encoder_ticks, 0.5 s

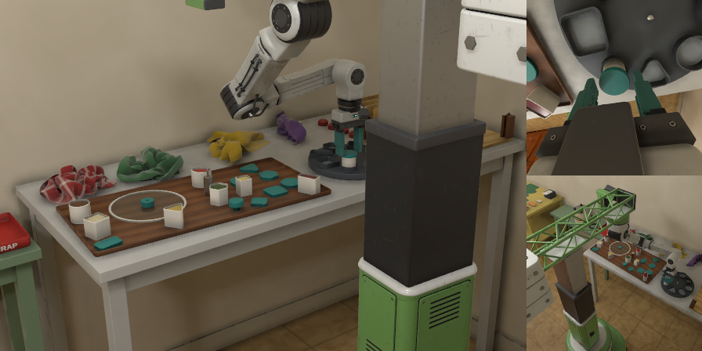R joints -10 47 90 103 -48 -99 -91, 564 -321 85, 0 0 -100, 1 -100 0, 55. Torso joints 577. Base. Camera -1069 922 810, 80 -47 -37, -51 -86 -3
1939,2581,3076,3221,1505,927,1017,55,577,0,0,2048

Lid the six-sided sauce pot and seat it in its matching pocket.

1796,2631,3139,3278,1462,947,1131,67,578,0,0,2048
